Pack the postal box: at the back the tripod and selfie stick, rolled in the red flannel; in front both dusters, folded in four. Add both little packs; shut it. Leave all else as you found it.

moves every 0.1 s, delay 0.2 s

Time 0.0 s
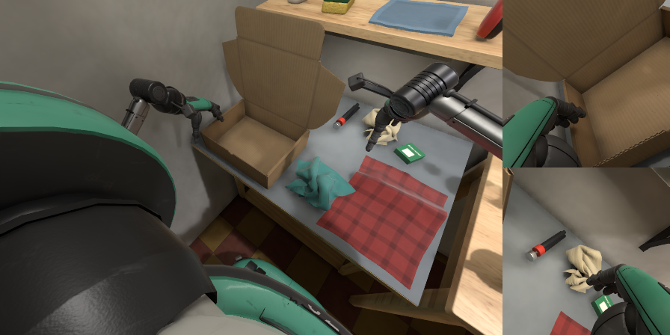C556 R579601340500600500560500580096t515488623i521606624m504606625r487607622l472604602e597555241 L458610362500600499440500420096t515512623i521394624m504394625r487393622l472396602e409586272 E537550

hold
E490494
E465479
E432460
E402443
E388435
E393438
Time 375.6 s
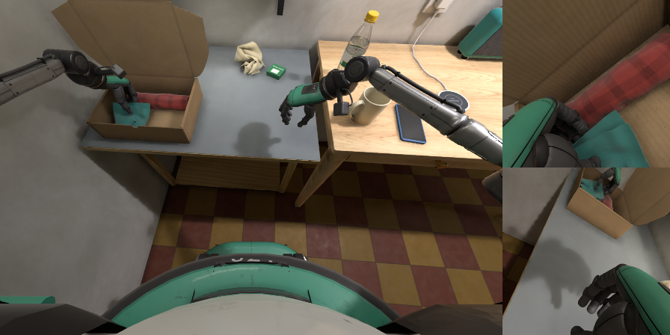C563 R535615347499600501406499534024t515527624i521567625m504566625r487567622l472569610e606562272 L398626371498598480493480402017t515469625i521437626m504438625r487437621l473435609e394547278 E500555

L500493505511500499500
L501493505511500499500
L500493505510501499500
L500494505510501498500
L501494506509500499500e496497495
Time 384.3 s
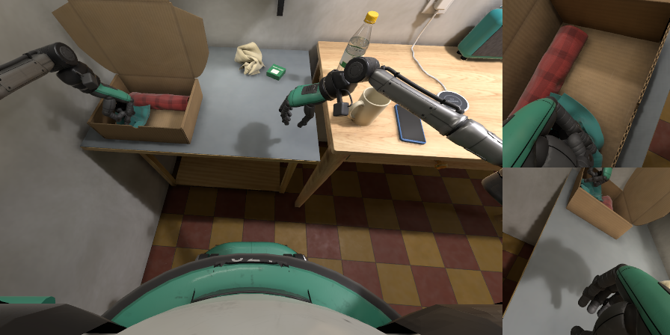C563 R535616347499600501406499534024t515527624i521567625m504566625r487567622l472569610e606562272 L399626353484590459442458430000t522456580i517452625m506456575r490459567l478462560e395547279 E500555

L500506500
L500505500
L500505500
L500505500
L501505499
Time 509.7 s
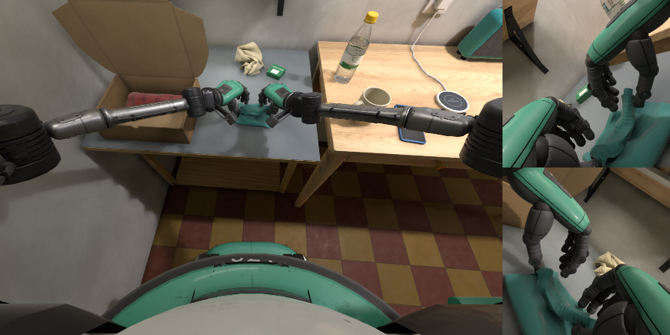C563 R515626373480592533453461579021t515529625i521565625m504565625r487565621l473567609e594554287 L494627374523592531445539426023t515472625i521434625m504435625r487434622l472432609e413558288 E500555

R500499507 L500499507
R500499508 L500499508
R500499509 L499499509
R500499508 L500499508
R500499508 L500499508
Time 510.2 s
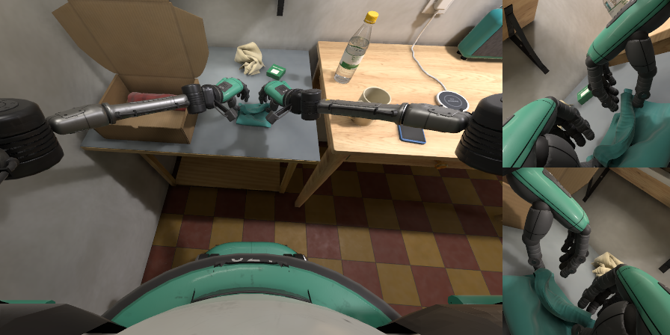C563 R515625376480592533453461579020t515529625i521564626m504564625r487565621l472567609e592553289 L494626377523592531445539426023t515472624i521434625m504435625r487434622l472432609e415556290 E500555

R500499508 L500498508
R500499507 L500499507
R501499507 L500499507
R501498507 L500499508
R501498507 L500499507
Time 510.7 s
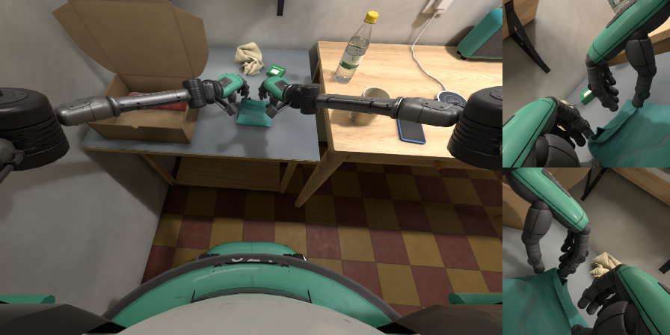C563 R515625380480592533453461579020t515529625i521564626m504564625r487565621l472567609e589552291 L494626382523592531445539426023t515472624i521434625m504435625r487434622l472432609e419554292 E500555

R500499507 L500498507
R501499507 L500498507
R501498506 L500498507
R501497506 L500497506
R501495506 L499494506
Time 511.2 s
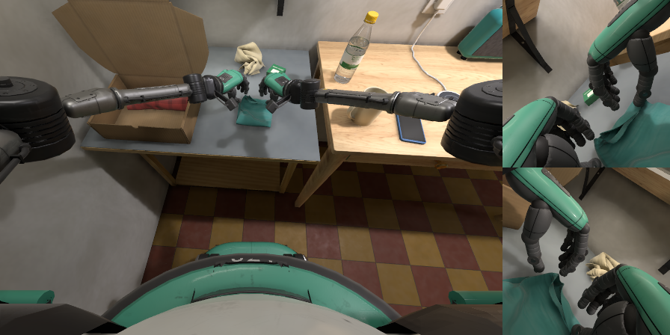C563 R515625384480592533453461579020t515529625i521564626m504564625r487565621l472567609e586552292 L494625386523592531445539426023t515472624i521434625m504435625r487434622l472432609e422552295 E500555

R502493506 L498493506
R502491505 L498492506
R502490505 L498490505
R502489505 L498490504
L498493503
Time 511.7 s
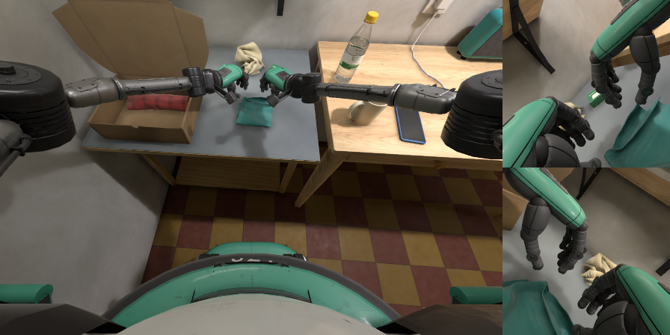C563 R516622388480592533453461579020t515529625i521564626m504564625r487565621l472567609e585549294 L493623389523592531445539426023t515472624i521434625m504435625r487434622l472432609e425548297 E500555

R500497501
hold
hold
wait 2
R508496499500499500500 L502495493499497501500t500502500i500498500m500498500r500498500l500498500
R516492498500497500500 L504490487497494502500t500505500i500495500m500495500r500495500l500495500
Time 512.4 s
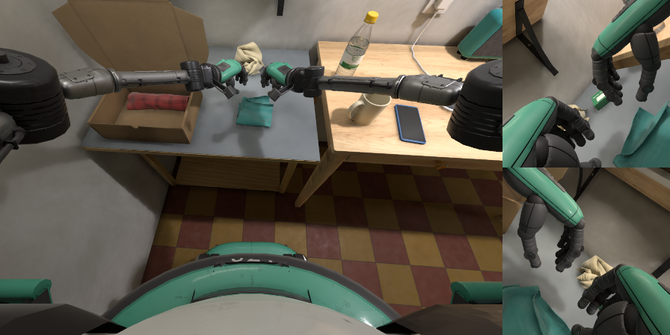C563 R517619389480592533453461579020t515529625i521564626m504564625r487565621l472567609e585546295 L493620391523592531445539426023t515472624i521434625m504435625r487434622l472432609e425545298 E500555

R520490498501496500500 L506488484496493502500e488492497
R519492497500496500500 L506490483496493502500e491492498
R519493497500496500500 L506494483496494502500
R518493498500496500500 L506496483496493502500
R517494497500496500500 L507499482495492502500
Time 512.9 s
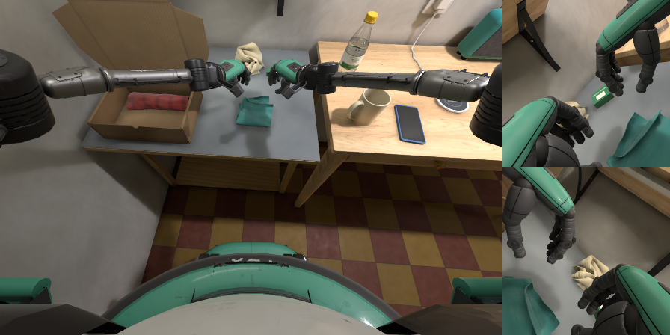C563 R524616388478592533449461577020t515530625i521564626m504564625r487565621l472567609e590542293 L495616384517594528451533420032t515477624i521430625m504430625r487429622l472428609e420543296 E500555

R517494495500496500500 L507500481495491502500
R517495494500496500500 L507501481495490502500
R517495494500496500500 L508503480495489502500
R516496493499496500500 L509505480495490502500
R514496493499495500500 L508505481495490502500e508501503
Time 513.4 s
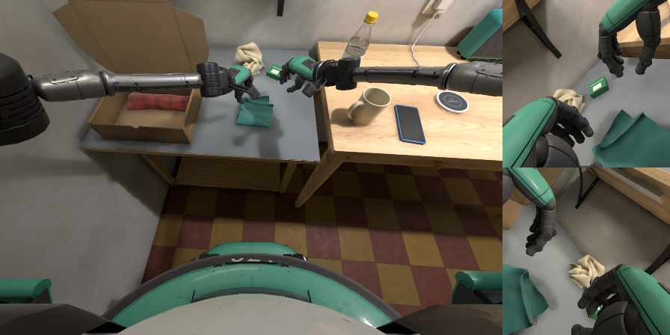C563 R533613386476592532443460572020t515530625i521564626m504564625r487565621l472567609e596538290 L498616374510597523463525410032t515477624i521429625m504430625r487429622l472428609e418544296 E500555

R513497493500495500500 L507506483495490502500e510500504
R511497493500496500500 L507507485495490502500
R509498493500497500500 L506510487496492501500
R507498495500497500500 L505512489497494500500
R506498496 L504516491497495500500
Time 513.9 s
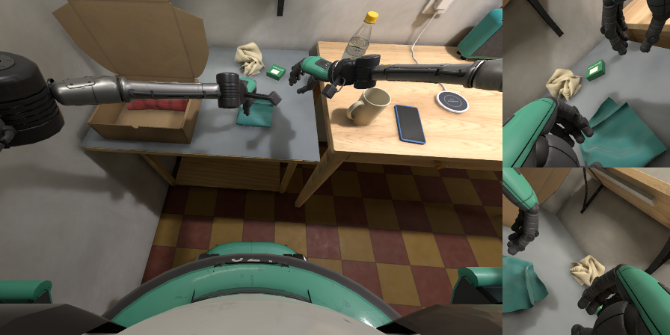C563 R541611382474592529438461568020t515530625i521564626m504564625r487565621l472567609e601535288 L501619364503599515481515403032t515477624i521429625m504430625r487429622l472428609e423545297 E500555

R505498497500498500500 L503517493497496501500
R503499497 L502511496
L501504498500499500500
L500500500
hold
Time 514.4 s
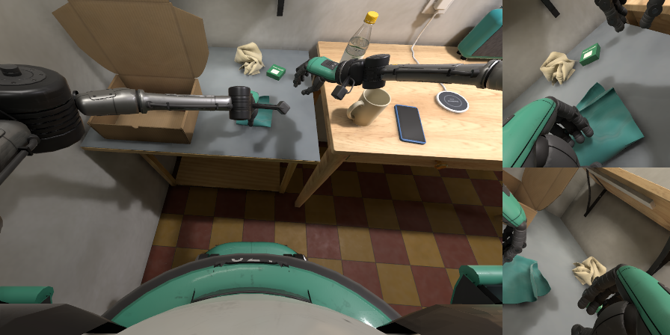C563 R544610380473592528435461565020t515530625i521564626m504564625r487565621l472567609e603534286 L503626360501599510489510401032t515477624i521429625m504430625r487429622l472428609e427550297 E500555

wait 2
L500500500
L501502500
L503505500
L503505500
L502505500
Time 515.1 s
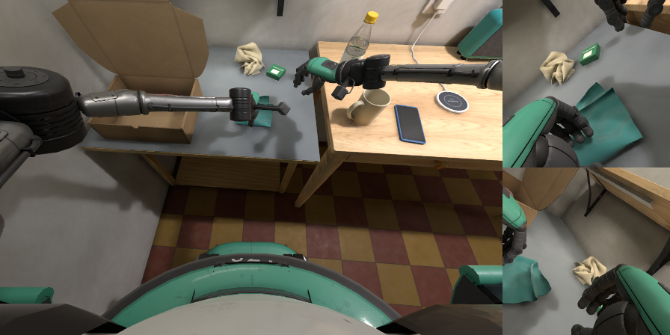C563 R544610380473592528435461565020t515530625i521564626m504564625r487565621l472567609e603534286 L504627360501599511489511401032t515477624i521429625m504430625r487429622l472428609e427550297 E500555

L502505500
L502504499
L501503500
L500504500
L500504500
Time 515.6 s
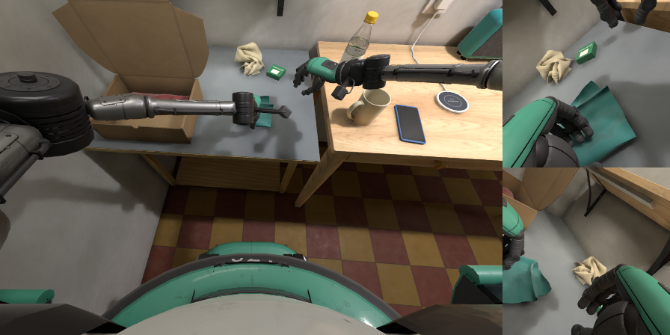C563 R544611380473592528435461565020t515530625i521564626m504564625r487565621l472567609e603534286 L505630360501599511489511401032t515477624i521429625m504430625r487429622l472428609e429552297 E500555

L501503499
L501502499e503498502
L500503500
hold
L500502500499500500500
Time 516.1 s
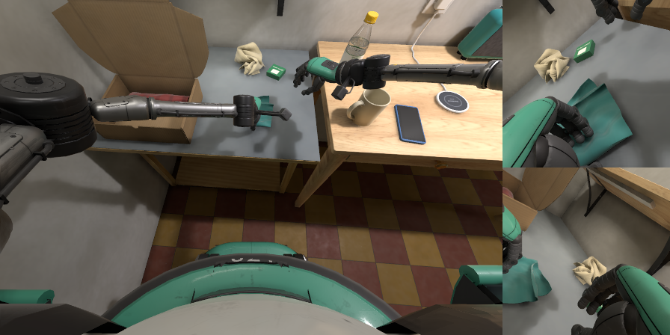C563 R544610380473592528435461565020t515530625i521564626m504564625r487565621l472567609e603534286 L505632360501599511489511401032t515477624i521429625m504430625r487429622l472428609e430553297 E500555

L500500500500500500500
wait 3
Lt501500500
hold
Lt501496500i500502500m500503500r500503500l500503500
Lt500495500i500504500m500505500r500505500l500505500
Li500504500r500505500l500505500
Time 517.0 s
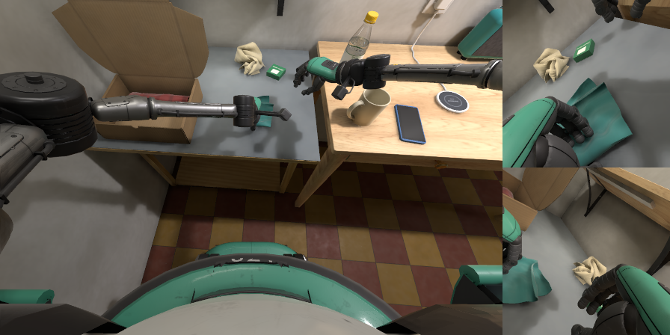C563 R544610380473592528435461565020t515530625i521564626m504564625r487565621l472567609e603534286 L505632360501599511489511401032t515477624i521429625m504430625r487429622l472428609e430553297 E500555

Lt500495500i500504500m500505500r500505500l500505500
Lt500496500i500504500m500505500r500505500l500505500
Lt500496500i500504500m500505500r500505500l500506500
Lt500496500i500504500m500505500r500505500l500506500
Lt500496500i500504500m500505500r500505500l500506500
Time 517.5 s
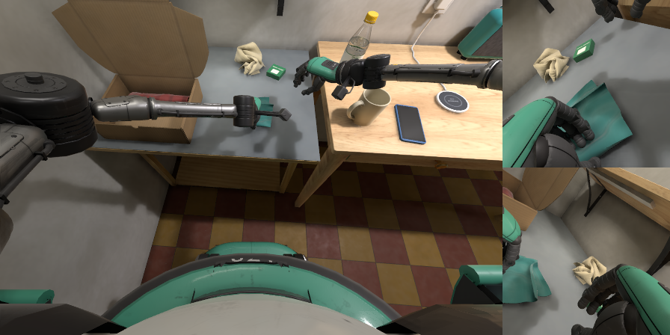C563 R544610380473592528435461565020t515530625i521564626m504564625r487565621l472567609e603534286 L505632360501599511489511401019t515470624i521435625m504437625r487437622l472436609e430553297 E500555

Lt500496500i500504500m500505500r500505500l500506500
Lt500495500i500505500m500505500r500506500l501506500
L500501500t500495500i500505500m500505500r500506500l501506500
Lt500494500i500505500m500506500r500506500l500506500
Lt500493499i500506499m500506499r500506500l500505500
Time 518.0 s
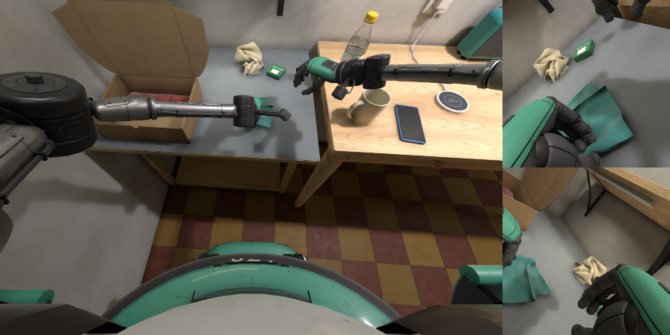C563 R544610380473592528435461565020t515530625i521564626m504564625r487565621l472567609e603534286 L505632360501599511489511401008t515465625i521441625m504444626r487445622l472445610e430553297 E500555

Lt500497499i500507499m500507499r500506500
Li500507500m500503499
Lt501489497i499505498m500503498r500502499
Lt502477493i499509496m500505497
L500501499499500500500t504468487i498514493m501508496
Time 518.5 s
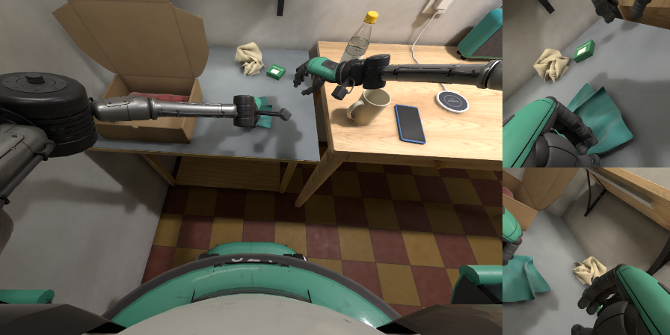C563 R544610380473592528435461565020t515530625i521564626m504564625r487565621l472567609e603534286 L505632360501599511489511401005t514467626i522445627m504448626r487453622l472451610e430553297 E500555

Lt505467486i498517493m501509496
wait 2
L499501500
hold
L499501500i500518492
hold
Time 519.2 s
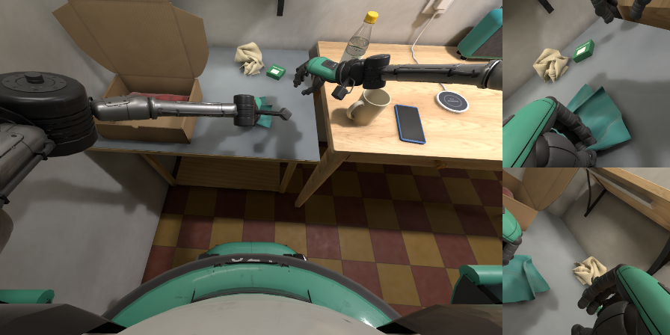C563 R544610380473592528435461565020t515530625i521564626m504564625r487565621l472567609e603534286 L505632360501599510489510401000t513460624i520443626m504447626r487453621l472451610e430552297 E500555

hold
hold
L500500500i497516493
hold
hold
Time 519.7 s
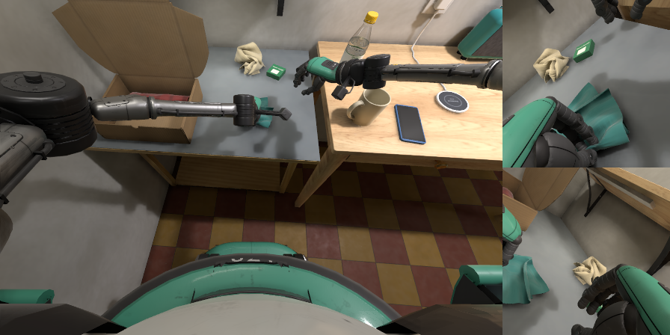C563 R544610380473592528435461565020t515530625i521564626m504564625r487565621l472567609e603534286 L505632360501599510489510401000t513460624i523445626m504447626r487453621l472451610e430552297 E500555

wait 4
L500497501
L500494502
L499492503
L500492502
L500491502m501511494
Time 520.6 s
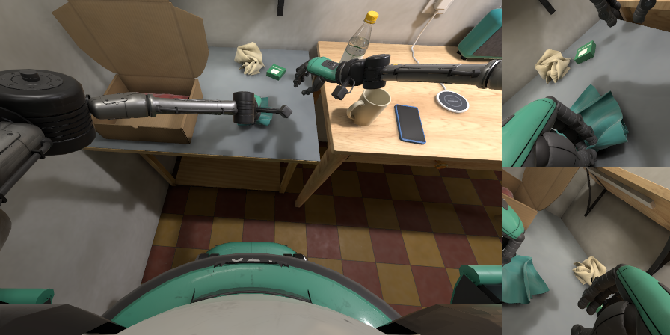C563 R544610380473592528435461565020t515530625i521564626m504564625r487565621l472567609e603534286 L505630360501599510489510401000t513459624i523445626m504447627r487453621l472451610e430552297 E500555

L500491501
L500491502
L500491502
L500491503
L500491502
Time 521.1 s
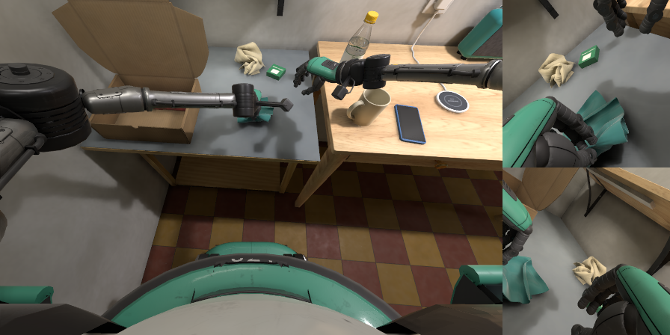C563 R544610380473592528435461565020t515530625i521564626m504564625r487565621l472567609e603534286 L505626362501599510489510401000t513459624i523445626m505447627r487453621l472451610e429550297 E500555

L500494501
hold
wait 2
L500497501501500501500
L500493503
L500491504
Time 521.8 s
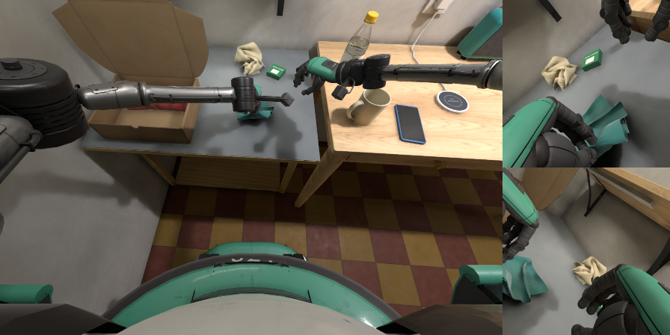C563 R544610380473592528435461565020t515530625i521564626m504564625r487565621l472567609e603534286 L505623362501599510489510401000t513459624i523445626m505447627r487453621l472451610e428548298 E500555

L500491504
L500491505e501492502
L500491504
L500491504
L499491504
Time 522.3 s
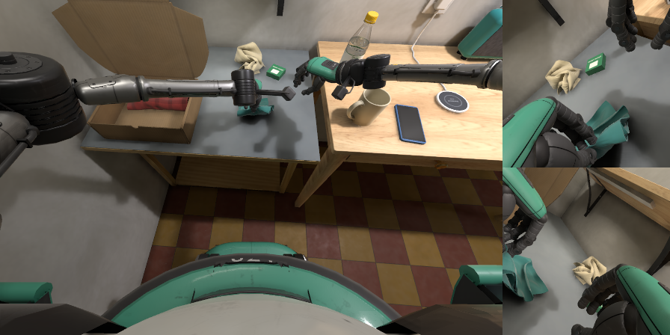C563 R544610380473592528435461565020t515530625i521564626m504564625r487565621l472567609e603534286 L505619365500599511489511401000t513459624i523445626m505447627r487453621l472451610e429546298 E500555

L499491504
L499491503
L500491504
L500491504
L499490503
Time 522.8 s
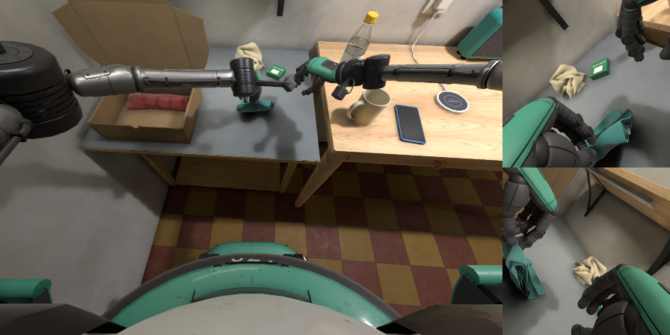C563 R544611380473592528435461565020t515530625i521564626m504564625r487565621l472567609e603534286 L505614367500599511489511401000t513459624i523445626m505447627r487453621l472451610e429544299 E500555

L499490503
L499491504
L499492503
L499494502
hold
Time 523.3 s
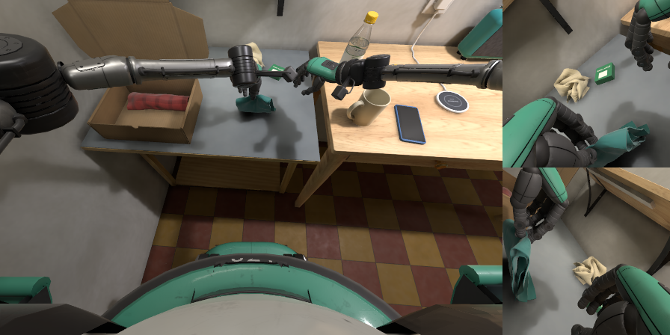C563 R544610380473592528435461565020t515530625i521564626m504564625r487565621l472567609e603534286 L505609369500599511489511401000t513459624i523445626m505447627r487453621l472451610e428542299 E500555

hold
hold
hold
hold
hold
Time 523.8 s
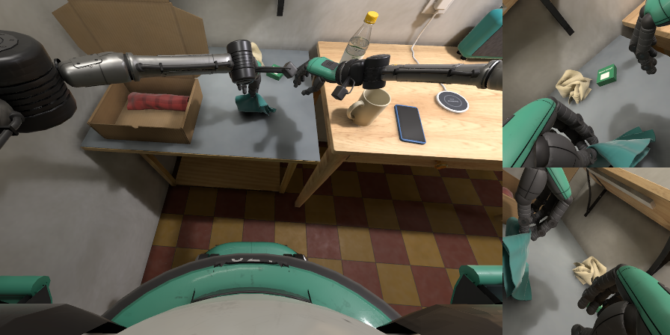C563 R544610380473592528435461565020t515530625i521564626m504564625r487565621l472567609e603534286 L504608369500599511489511401000t513459624i523445626m505447627r487453621l472451610e428541299 E500555

hold
hold
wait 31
L497494498
L494487497
L492484496
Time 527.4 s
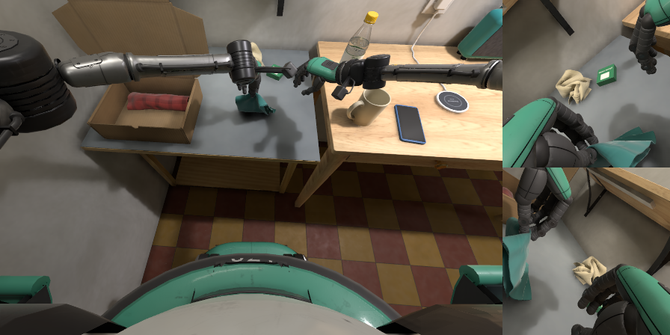C563 R544610380473592528435461565020t515530625i521564626m504564625r487565621l472567609e603534286 L504608369500599511489511401000t513459624i523445626m505447627r487453621l472451610e428541299 E500555

L491486494e489490498
L490488493e487490497
L490488492499500499500e486492496
L489489491
L488490490
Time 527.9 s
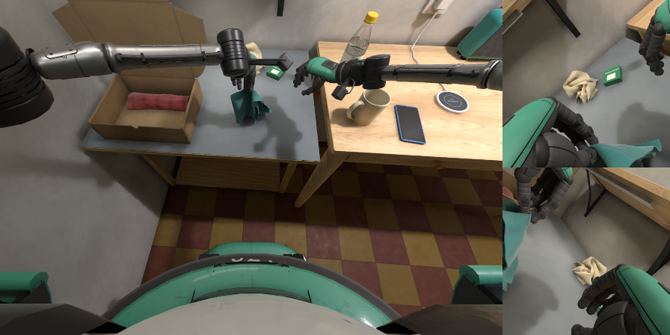C563 R544610380473592528435461565020t515530625i521564626m504564625r487565621l472567609e603534286 L500601367500599511489511401000t513459624i523445626m505447627r487453621l472451610e422537298 E500555

L486491487
L485492485
L484492482
L483493479
L481493476
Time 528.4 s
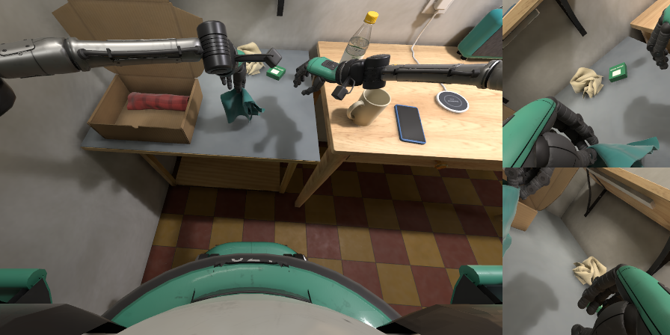C563 R544610380473592528435461565020t515530625i521564626m504564625r487565621l472567609e603534286 L493596361502599511490511401000t513459624i523445626m505447627r487453621l472451610e413535295 E500555

L480494475e477492485
L479494475e477493483
L478495476e477496481
L478497479
L477499482
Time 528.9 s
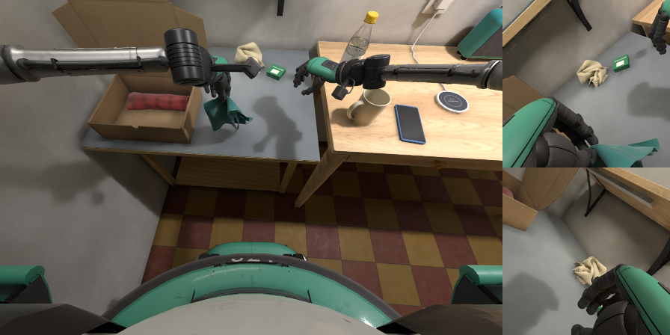C563 R544611380473592528435461565020t515530625i521564626m504564625r487565621l472567609e603534286 L483593348502599511490511401000t513459624i523445626m505447627r487453621l472451610e401532287 E500555

L476499484
L475500486499500501500
L474500487498499501500
L473500488498499500500
L472500489498499500500
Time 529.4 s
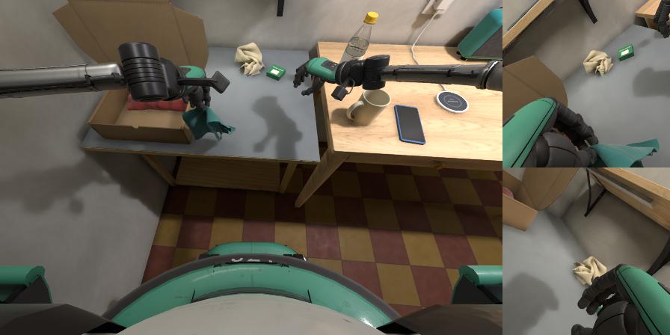C563 R544611380473592528435461565020t515530625i521564626m504564625r487565621l472567609e603534286 L470592339501599510490510401000t513459624i523445626m505447627r487453621l472451610e389532275 E500555

L471500489498499500500
L470500490498499500500
L470499492
L472499495499499501500
L472500497498499501500
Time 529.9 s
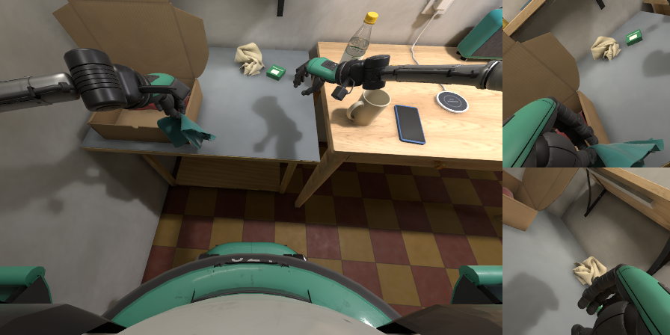C563 R544611380473592528435461565020t515530625i521564626m504564625r487565621l472567609e603534286 L455592333501600507492507401000t513459624i523445626m505447627r487453621l472451610e380531260 E500555

L473500498
L473500500
L473500500
L472500500
L473500500
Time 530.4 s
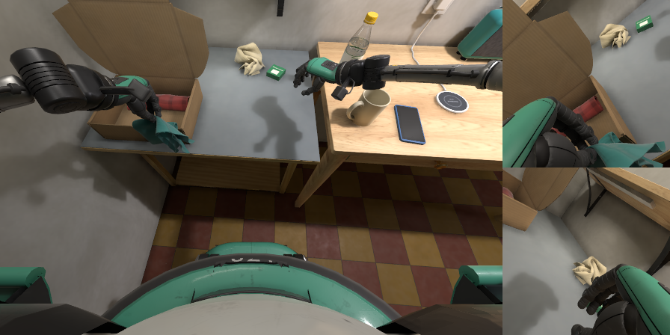C563 R544611380473592528435461565020t515530625i521564626m504564625r487565621l472567609e603534286 L440592331500600505492505400000t513459624i523445626m505447627r487453621l472451610e375531247 E500555

L473500499
L474501499
L475501500
L475501500
L476501500
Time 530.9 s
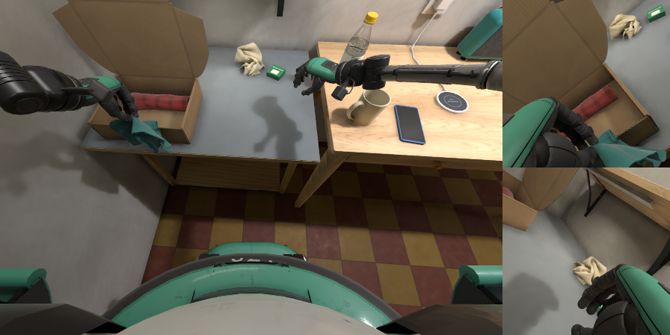C563 R544611380473592528435461565020t515530625i521564626m504564625r487565621l472567609e603534286 L425593331500600505492505400000t513459624i523445626m505447627r487453621l472451610e373530236 E500555

L477501500
L479501500e501502489
L479502501e501503490
L479502502
L478502504
